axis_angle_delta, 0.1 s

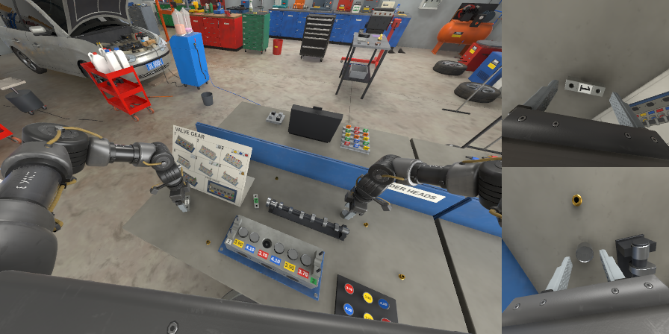R 521 -387 43, 0 0 -100, -95 30 0, 52. L 501 362 40, 0 0 -100, 95 30 0, 96. Base. Camera 128 8 737, 66 7 -75, 11 -99 0

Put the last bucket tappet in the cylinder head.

right position: 0.0 -0.1 -1.7; rotation: -0.88 0.46 0.13 0.1
left position: 0.0 0.0 0.0
base: 0.0 0.0 0.0
